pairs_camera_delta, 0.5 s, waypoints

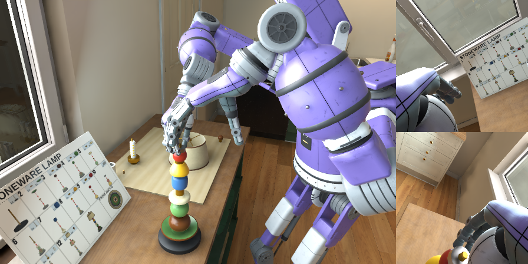R -50 42 790, -3 90 44, -56 35 -75, 24, tips 15 27 124, 24 66 125, 6 66 125, -10 42 57. L 17 9 532, -3 90 44, 100 7 -7, 96, tips 15 12 123, 21 -106 124, 4 -106 125, -13 -107 122. Base. Camera 722, 3 -90 -44

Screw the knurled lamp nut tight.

R: position x=-2 y=+0 z=-1 rotation rx=-1.9 ry=+53.8 rz=+26.0 grip=-15 thumb thumb_x=+3 thumb_y=+15 thumb_z=-4 index index_x=-1 index_y=-7 index_z=-2 middle middle_x=+0 middle_y=-6 middle_z=-2 ring ring_x=+0 ring_y=+0 ring_z=-1 | L: position x=+0 y=+0 z=+0
